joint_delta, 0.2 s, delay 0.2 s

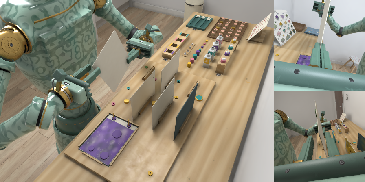R joints 29 51 -5 119 158 -77 -31, 395 -172 373, 0 100 -1, 100 0 0, 28. L joints 29 31 -25 121 125 -65 -32, 396 26 290, 0 -100 -1, -100 0 1, 1. Torso joints 325. Base. Camera 820 -575 813, -39 61 -69, 86 52 -3

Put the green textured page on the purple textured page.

R507491488513473522508472 L499500501501501500499501 B500500500
